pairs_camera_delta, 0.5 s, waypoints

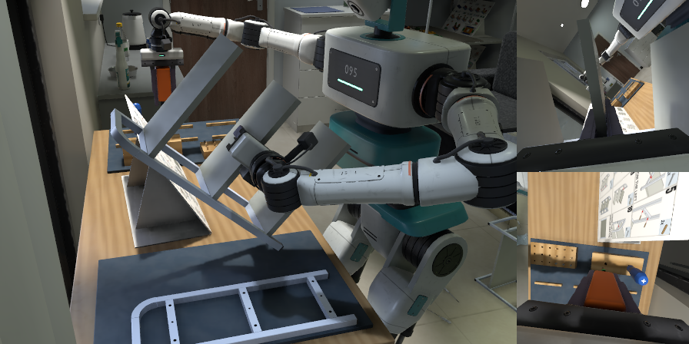R -303 -230 1570, -1 91 40, -97 8 -21, 42. L -30 -76 1001, -27 -40 88, 71 53 46, 12. Base. Camera 675, 0 -90 -43

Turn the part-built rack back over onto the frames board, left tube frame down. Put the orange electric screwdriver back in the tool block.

R: position x=+0 y=-1 z=-2 rotation rx=+0.1 ry=-0.1 rz=+0.3 grip=-10 | L: position x=+3 y=+89 z=+48 rotation rx=+9.1 ry=+13.5 rz=-27.6 grip=-11 | base forward=+0 left=+0 turn_left=+0.0
